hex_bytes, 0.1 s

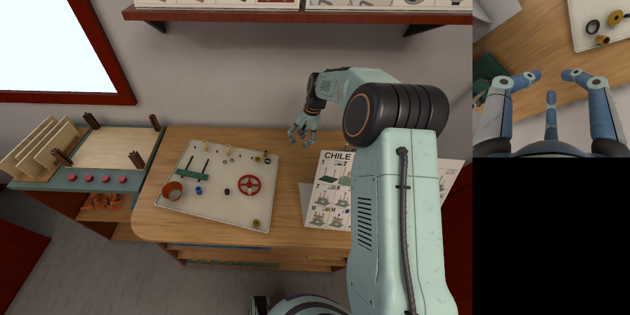R 274 568 559, 0 100 0, -48 0 88, 38, tips 0 -27 147, 23 13 146, -23 14 146. Base. Camera 701, 0 77 63, 100 0 0

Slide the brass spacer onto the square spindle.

8DC8C388F7FB7F5752BA3800800800800800800800800800800800800
